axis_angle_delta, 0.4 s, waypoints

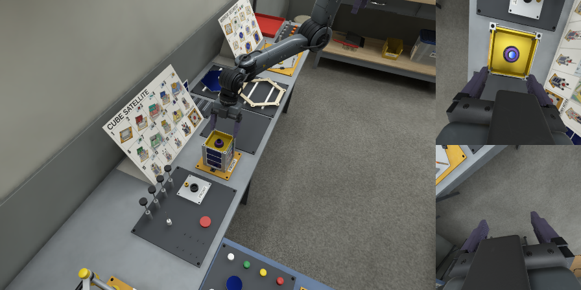R 170 -440 278, 0 0 -100, 0 -100 0, 94. L 126 674 141, -8 22 -97, 94 34 0, 86. Base. Camera -346 1177 862, 46 -46 -76, -70 -71 0

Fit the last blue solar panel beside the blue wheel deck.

left position: 2.5 -1.4 2.8; rotation: 0.00 0.00 -1.00 6.7
base: 0.0 0.0 0.0
